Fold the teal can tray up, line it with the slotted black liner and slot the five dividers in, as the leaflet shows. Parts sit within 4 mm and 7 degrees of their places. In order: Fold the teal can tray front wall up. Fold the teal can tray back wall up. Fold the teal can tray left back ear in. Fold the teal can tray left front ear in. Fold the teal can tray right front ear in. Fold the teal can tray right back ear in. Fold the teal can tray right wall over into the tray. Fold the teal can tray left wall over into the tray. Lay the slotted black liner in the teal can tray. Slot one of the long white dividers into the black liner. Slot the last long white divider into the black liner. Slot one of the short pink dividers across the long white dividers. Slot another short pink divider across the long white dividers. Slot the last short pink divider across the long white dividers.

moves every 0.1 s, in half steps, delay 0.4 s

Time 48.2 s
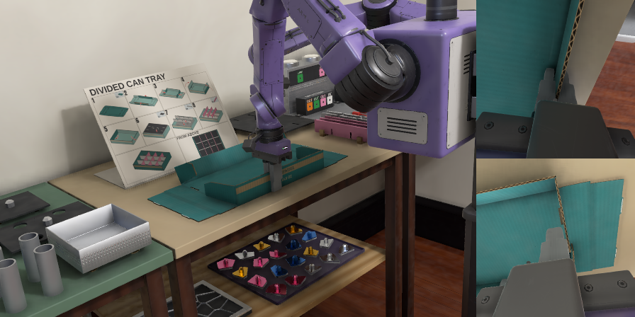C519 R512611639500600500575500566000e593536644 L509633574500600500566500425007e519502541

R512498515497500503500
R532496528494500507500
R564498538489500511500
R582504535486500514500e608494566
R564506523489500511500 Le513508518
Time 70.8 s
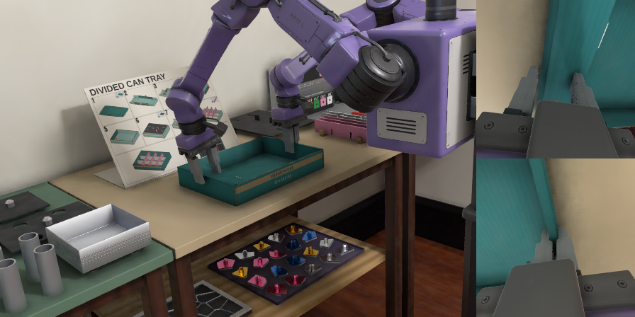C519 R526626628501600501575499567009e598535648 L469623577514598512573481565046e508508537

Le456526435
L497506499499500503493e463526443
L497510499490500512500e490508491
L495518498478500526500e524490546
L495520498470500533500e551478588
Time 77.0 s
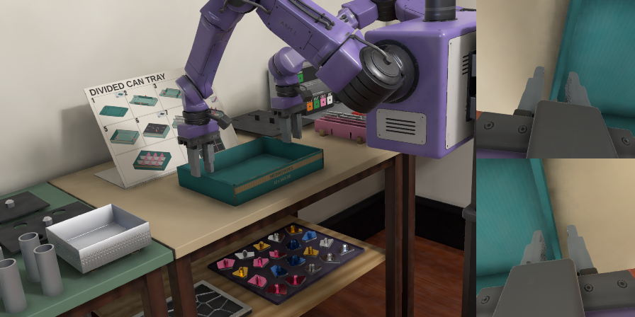C519 R527617629504600503575495566032e600529647 L465617574497600497575504566032e504506526

R501526502 L499526498
R501530502 L499528498
L499530498
hold
R501520502 L497520497
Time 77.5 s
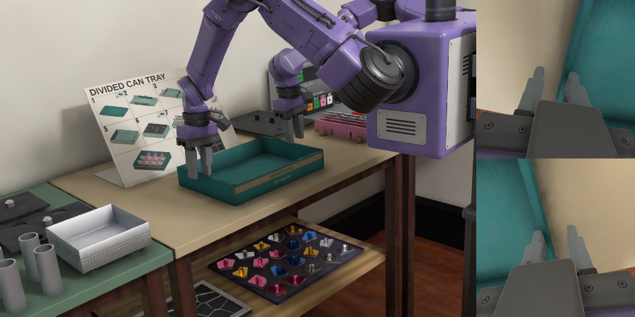C519 R529619630506600506575492566032e598530646 L464620573494600495575508566032e504507528

R503508501 L499508496
R501482502499500496500 L500486494497500499500
R500452500496500501500e519478506 L505460492501500497500
R499420498494500507500e531470509 L511428489503500497500
R500408496495500508500e535466508 L518408487506500493500
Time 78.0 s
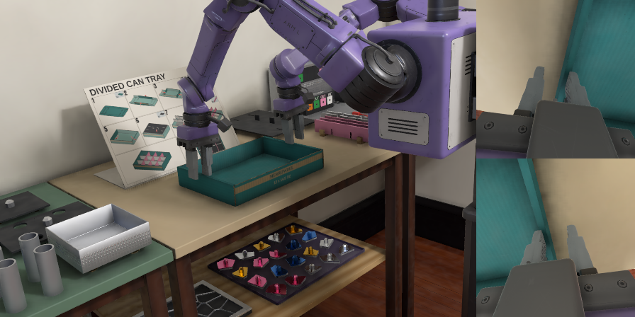C519 R528620630505600505575493566032e599530647 L464620573494600496575507566032e504507528

R500424496494500507500 L518408487506500493500
R497446499495500504500 L513422489504500494500
R498472501 L506444493502500495500
L505460496
L503478497501500497500
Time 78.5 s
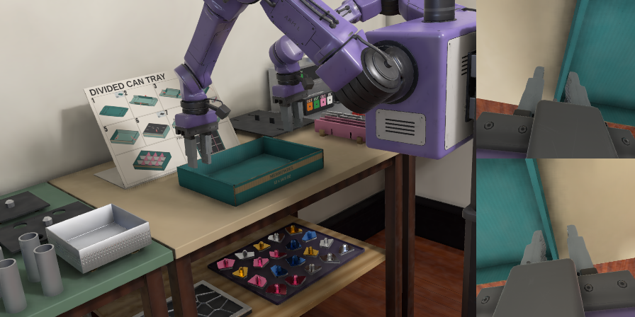C519 R528606630502600502575497566032e605524648 L466607571497600498575504566032e508500518

R500500500 L504490499
hold
L500500500
hold
L500500500
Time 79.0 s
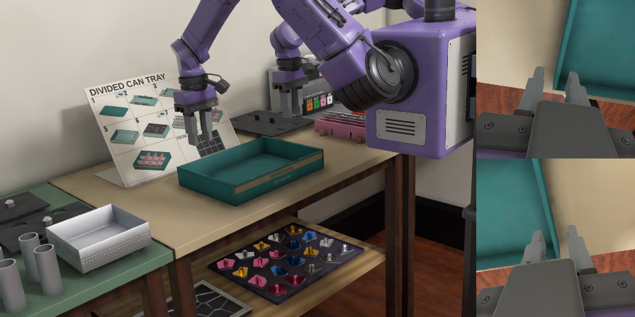C519 R528601630501600500575499566032e606522648 L467596569500600500575500566032e511496513

B501500507
B502500522
R499500498 B504500541
R496500495500498500500 L496502495 B506500555
B507500564
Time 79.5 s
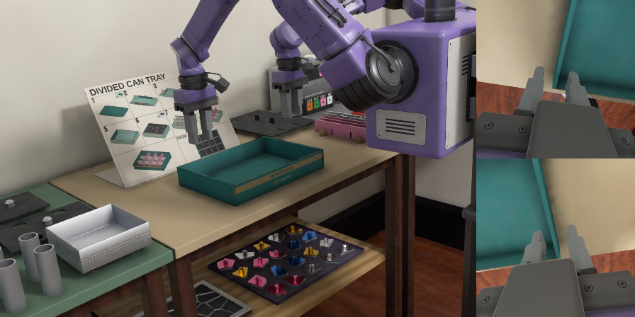C519 R528601630501600500575499566032e605522648 L467596569500600500575500566032e511496513

B507500566
B507500562
B506500552
B504500538
B502500520
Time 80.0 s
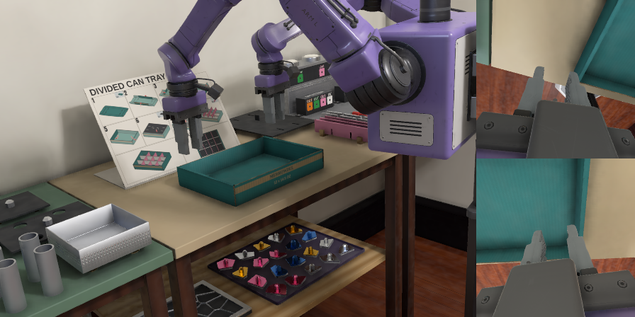C519 R510601615501600500561500579032e581522647 L461596545500600500562500579032e515496495

hold
R504500505 L502498506
hold
R501500502 L501500502
hold
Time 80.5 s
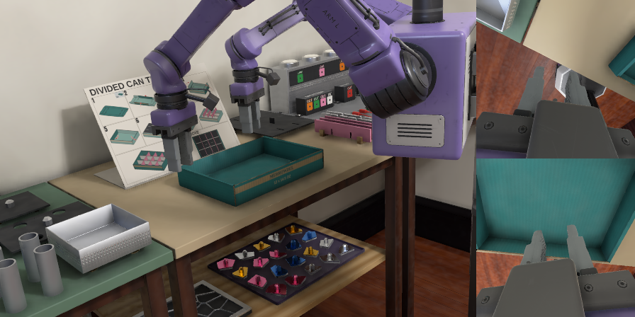C519 R498601601501600500549499587032e566522644 L460596524500600500550499587032e519496485

hold
hold
hold
R509500522500494500503
R518502547500486500500
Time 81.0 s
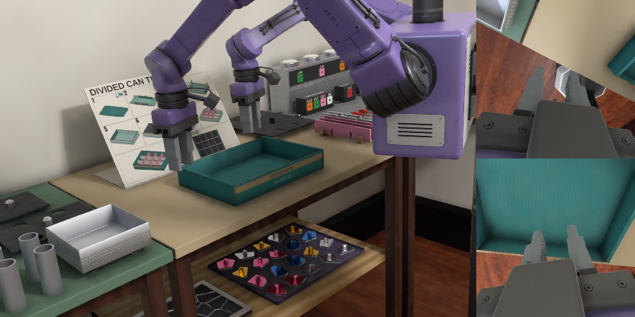C519 R498601602501600500549500587032e567522644 L460596525500600500550500587032e519496486

R531504580500474500500e547514557
R543506608500466500500e564524572
R549508629500460500500e579530579
R553508638500456500500e586534574
R548508644500454500500e587538565
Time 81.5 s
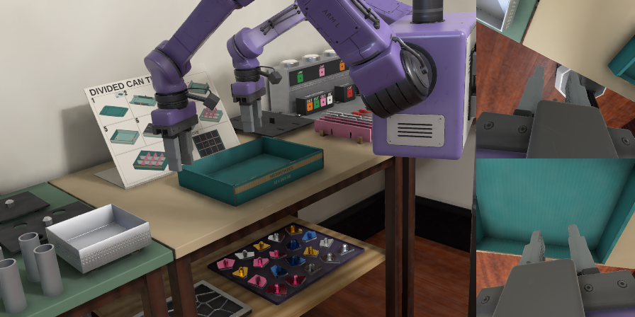C519 R500601607501600500545500590035e571523649 L460596525500600500550500587032e519496486

R545508646500454500500e583538554
R537508648502454499500e572540543
R533510650502452499500e560540533
R527510650501452497500e543538524
R520510653502452499500e532534518
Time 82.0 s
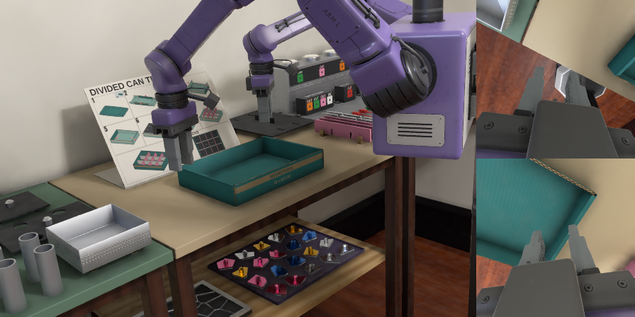C519 R511603637500600500513500599035e591531665 L460596526500600500550500587032e519496486

R512510654502454499500e515534511
R507510654500454500500
R498510653500454500500
R493510650501454502500
R489510639503458501500
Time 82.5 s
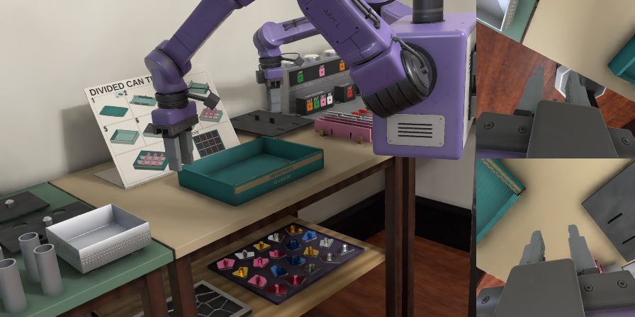C519 R517605671500600500475500597035e601539671 L460596526500600500550500587032e519496486

R487508623503464501500
R487506590503472501500
R491504561503480501500
R492500531
hold
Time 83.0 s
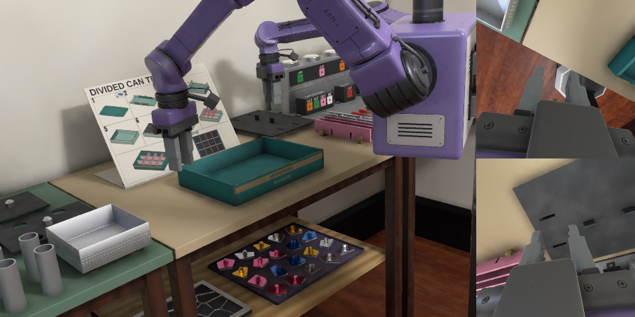C519 R517607705500600499443501582035e590546669 L460596526500600500550500587032e519496486

R496498501
hold
hold
R501520502
R501542504
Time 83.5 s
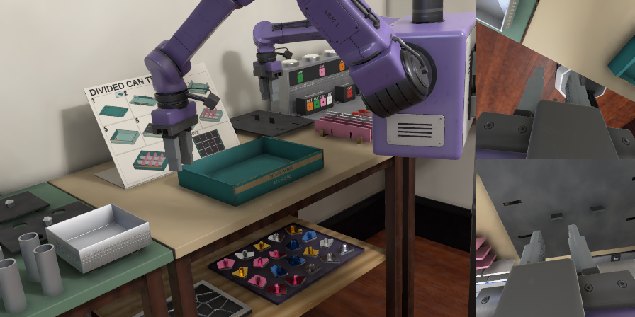C519 R516608716500600500434500575035e583548666 L460596526500600500550500587032e519496486

R503566503
R503576503500498500500
R503574503
R501562502
R500546500
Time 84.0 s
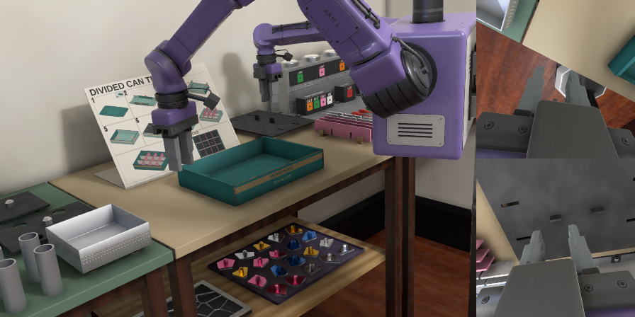C519 R516613716500600500434500575035e582551665 L460596525500600500550500587032e519496486

R500532500500500500497
R500518500500500500496
R500508500500500500497
hold
R500500500501500502497
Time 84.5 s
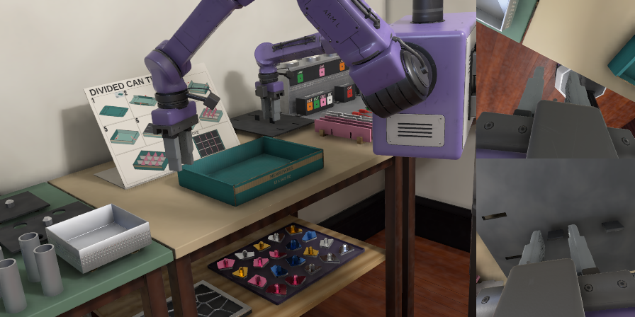C519 R516627717500600500434500575035e580557664 L460596526500600500550500587032e519496486

hold
R500498500500500500497
hold
R500500500500500500497
hold
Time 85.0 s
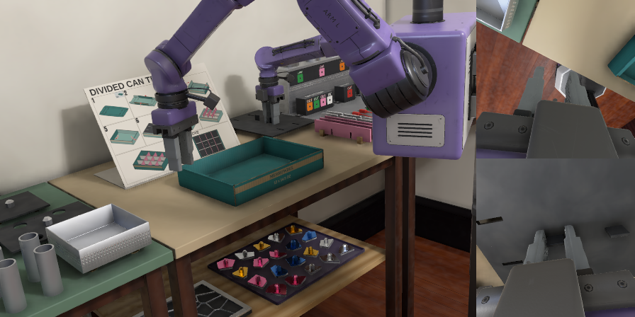C519 R516629717500600500434500575026e580558664 L460596526500600500550500587032e519496486

R500498500
R502484499e511496507
R505466496e523486515
R509438490500502500500
R518420480500506500500
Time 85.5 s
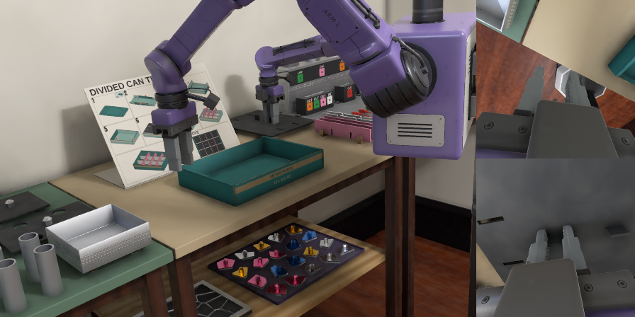C519 R516629717500600500434500575021e580558664 L460596526500600500550500587032e519496486

R539426457500514500500
R562446432500524500500
R579470410499530498500
R588482398497536499500e630486521
R592490392497538499500e628506511
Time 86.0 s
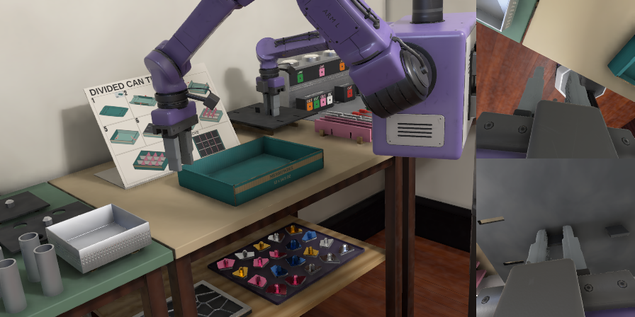C519 R518617714500600500435499576021e591550669 L460596526500600500550500587032e519496486

R588490389497540499500
R580492384497542499500
R564494377497544499500
R541496371497548499500
R513496367497550499500
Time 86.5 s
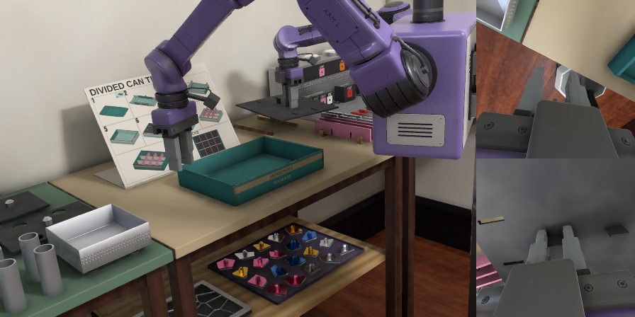C519 R536611694499600501457499590021e621547674 L460596526500600500550500587032e519496486

R482500368497550499500
R455502371497548499500
R433504380497544499500e398458502
R419506388497542499500e376458494
R407506392497540499500e365458483
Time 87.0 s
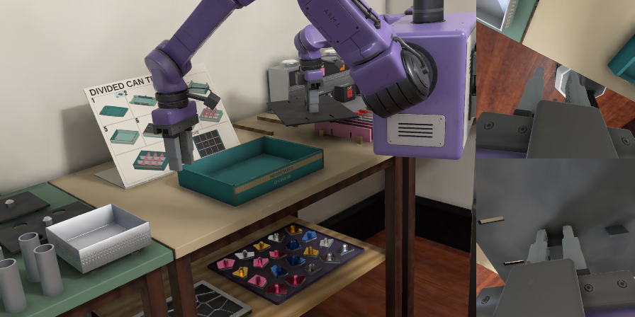C519 R547610665499600501492499600021e629547673 L460596526500600500550500587032e519496486

R404508395498540501500e362460469
R403506396498538501500e367468459
R403506396498538501500e371476448
R403506396498538501500e376482438
R403506396499540503500e381486428
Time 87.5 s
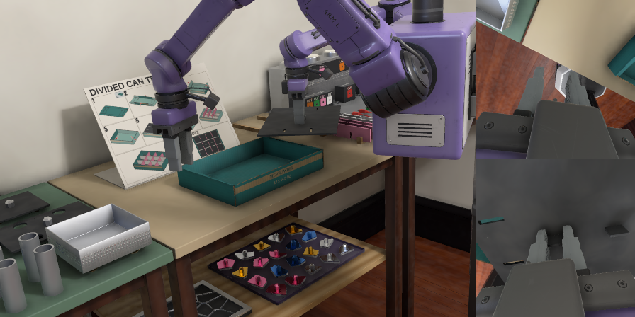C519 R530610639500600501526499596021e602537671 L460596526500600500550500587032e519496486

R403506396499540503500e388492419
R404506395499538503500e396498411
R412506405498534501500e409506413
R423506416499530503500e426508419
R442504437499524503500e445510435
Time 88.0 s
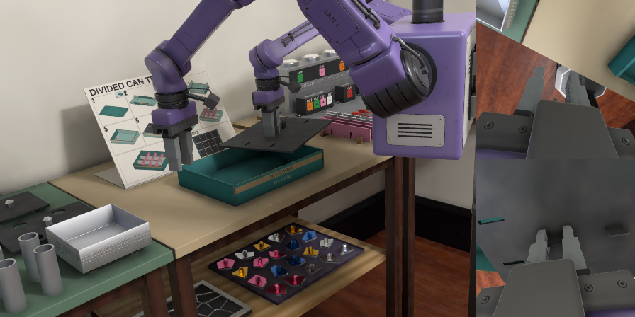C519 R508612616500600500554499584021e574533656 L460596526500600500550500587032e519496486

R460504455501516502500
R476500475500510500500
hold
hold
R500500500499500503500
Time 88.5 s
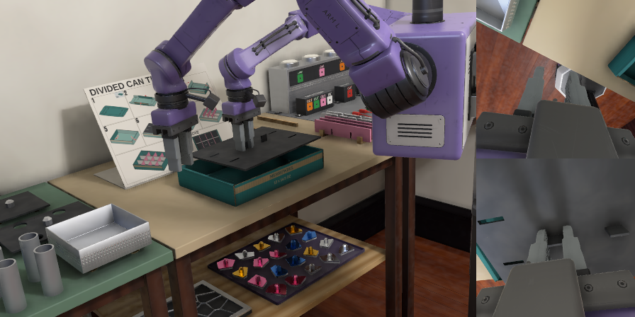C519 R491613598500600500573500568021e558534640 L460596525500600500550500587032e519496486

hold
hold
R496498500499500509500
R491500499500498517500
R493508498501498515500
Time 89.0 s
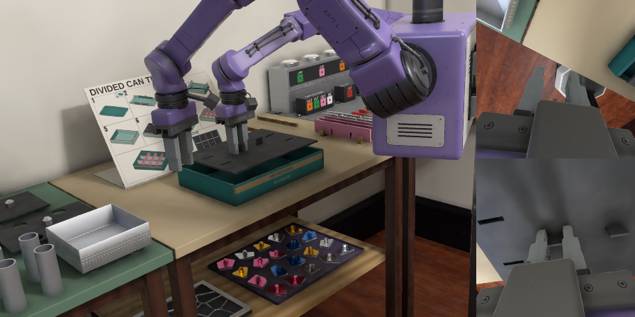C519 R489613596500600500575500566021e557534638 L460596526500600500550500587032e519496486

R497516499501500508500
R508518499
R515516501
R513520501501500497500
R506528500500500494500e493520498
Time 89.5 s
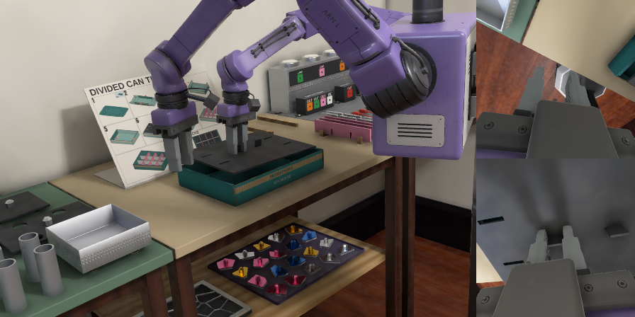C519 R488614595492600500574506567021e558534640 L460596526500600500550500587032e519496486

R502536499499500492500e485530493
R497542499498500490500
R496544501500500489500
R498546501501500491500
R498540501500500496500
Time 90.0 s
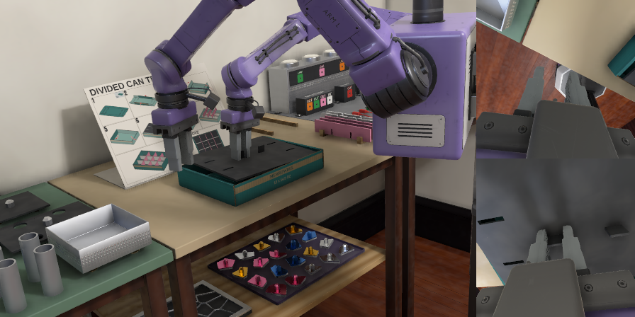C519 R490619595493600500574505567021e558536640 L460596526500600500550500587032e519496486

R497534499
R500524500
R500516500
R500508500
R500504500
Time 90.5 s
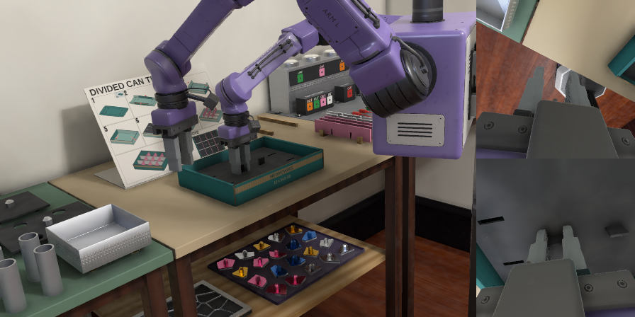C519 R489629595500600500575500566021e554542637 L460596525500600500550500587032e519496486

hold
hold
R500502500500500500514
hold
hold
hold
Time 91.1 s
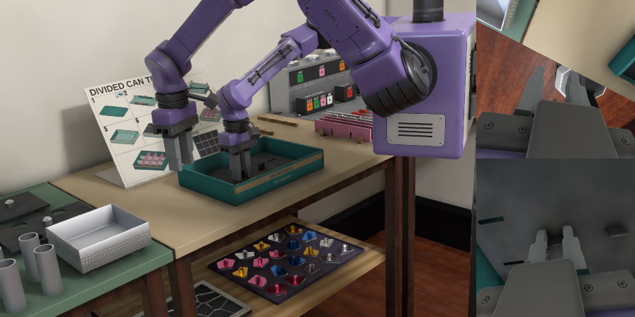C519 R489632595500600500575500567021e554543636 L460596525500600500550500587032e519496486

R500488500e504498505
R500466500e507486506
R503434503e513468512
R511402511e525448520
R535404531500500500489e544442541
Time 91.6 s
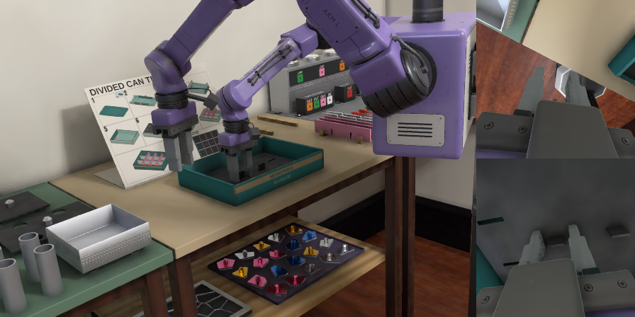C519 R489631595500600500575500567035e554543637 L460596525500600500550500587032e519496486

R569434564e567450569
R598470589e590464590
R612492603499500498500e605478597
R617498605e616490591
R616500603e624500583
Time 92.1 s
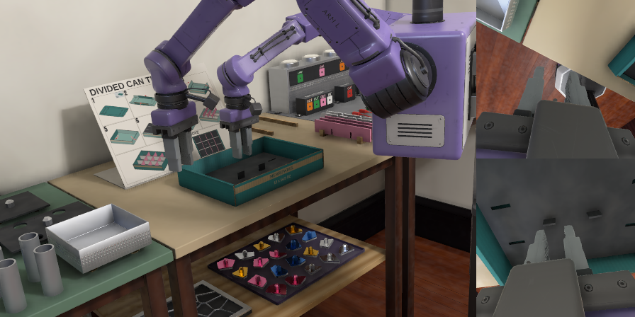C519 R494614600499600500575501566024e562533644 L460596525500600500550500587032e519496486

R616500603e633508574
R616500603e639518563
R616502603e648528551
R616502603e654544538
R616500603e661558524
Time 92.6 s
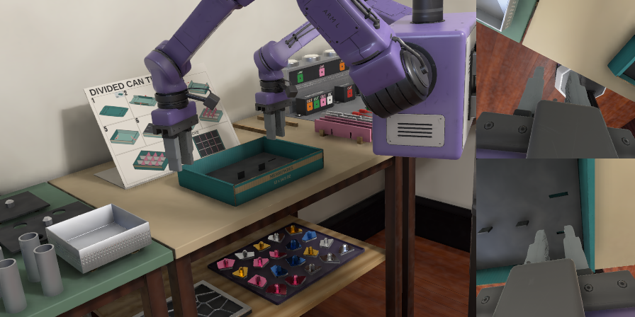C519 R520613624499600500575501566024e589531665 L460596526500600500550500587032e519496486

R616500603e659578508
R616500603
R616502603
R614502604
R614502602
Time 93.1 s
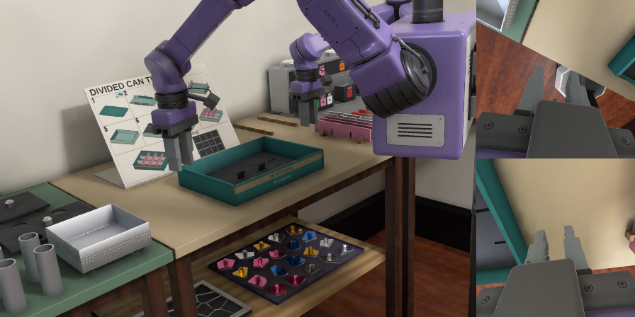C519 R546612648499600499575501566024e625542673 L460596526500600500550500587032e519496486

R610502597
R601502590
R583502573
R559502553
R535502531
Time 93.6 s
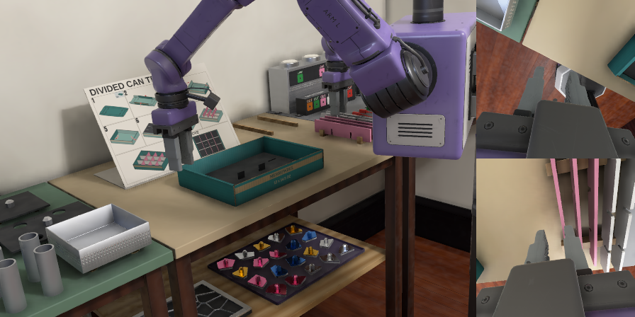C519 R571612671499600499575502567024e655567663 L460596526500600500550500587032e519496486

R516500515
R507500506
hold
hold
hold
